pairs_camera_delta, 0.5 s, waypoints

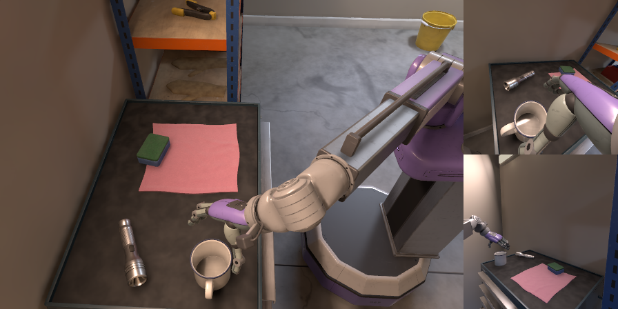R -37 179 681, -28 80 53, -66 -56 49, 93, tips 15 -20 117, 21 113 113, 4 115 117, -12 116 114, -28 110 92. Camera 760, 0 -66 -75

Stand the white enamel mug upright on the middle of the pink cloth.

position x=-8 y=+26 z=+23 rotation rx=+0.0 ry=-1.2 rz=-1.5 thumb thumb_x=+0 thumb_y=+5 thumb_z=+2 index index_x=+0 index_y=-2 index_z=+2 middle middle_x=+0 middle_y=-5 middle_z=+3 ring ring_x=+0 ring_y=-5 ring_z=+3 little little_x=+0 little_y=-4 little_z=+3
